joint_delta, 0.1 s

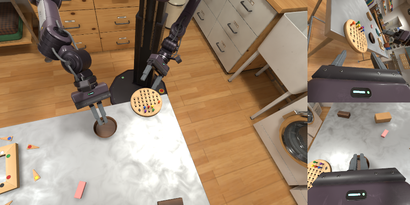R joints 37 23 -49 89 -44 -35 -125, 580 39 961, 48 52 -71, 74 -68 0, 9. L joints -59 2 -12 118 2 10 -134, 312 128 882, 92 -15 -35, 19 -62 76, 76. Torso joints 824. Camera 751 205 1515, -48 -3 -88, -31 94 13

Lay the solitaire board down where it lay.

R500500500500501500500498 L497498487528527433416502
